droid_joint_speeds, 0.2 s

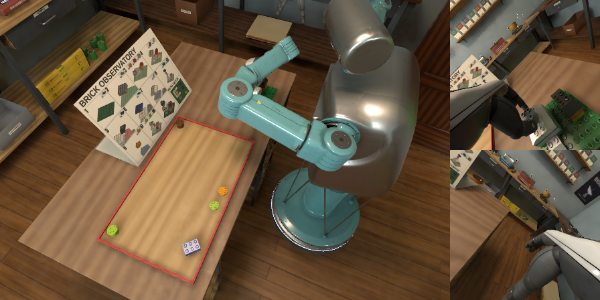R joints 128 98 -76 131 -95 92 -137, 419 -420 204, 0 0 -100, 98 -20 0, 96, tips 15 -12 123, 21 106 124, 4 106 125. L joints 115 0 -88 110 62 -98 103, 455 -84 104, 0 0 -100, -100 9 0, 14, tips 15 -27 124, 15 -67 125, 6 -44 63. Torso joints 143. Base. Camera 229 743 888, 21 -51 -83, -92 -40 1

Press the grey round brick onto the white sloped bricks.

[0.00, 0.00, 0.00, 0.00, 0.00, 0.00, 0.00, 0.00, 0.000, 0.000, 0.000, 0.000, 0.000, 0.000, 0.000, 0.000, 0.000, -0.01, -0.01, -0.01, 0.00, -0.02, 0.01, 0.01, 1.00, 0.000, 0.000, 0.000, 0.000, 0.000, 0.000, 0.000, 0.000, 0.000, 0.000, 0.000, 0.000, 0.00]
